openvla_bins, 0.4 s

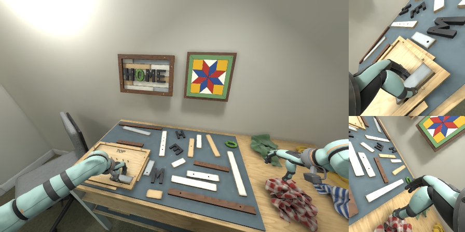R 377 197 440, 0 84 54, -17 -53 83, 58, tips 13 4 105, 18 75 106, 3 75 105. L -271 312 606, -2 93 36, -21 35 -91, 30, tips 13 -18 104, 17 -60 105, 3 -61 105. Base. Head 0 27. Camera 622, 0 -84 -54

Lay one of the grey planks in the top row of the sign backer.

128 128 128 128 128 128 184 128 128 128 128 128 128 128 128 128 128 128 128 128 128 128 105 127 140 130 128 121 129 128 122 129 128 128 128 128 128
